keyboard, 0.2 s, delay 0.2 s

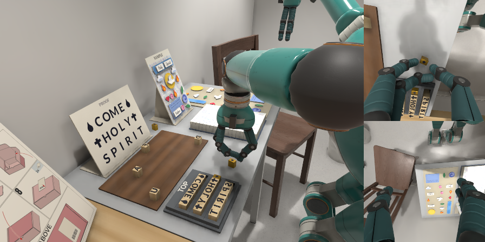R 383 180 995, 0 100 0, -47 0 -88, 126, tips 0 -75 146, 12 74 147, -12 74 147. L 115 401 552, -1 100 0, 93 1 -36, 6, tips 0 19 145, 12 -20 147, -12 11 130. Base. Camera 1223, -2 47 88, 100 4 0

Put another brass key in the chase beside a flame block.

L> f4 x1
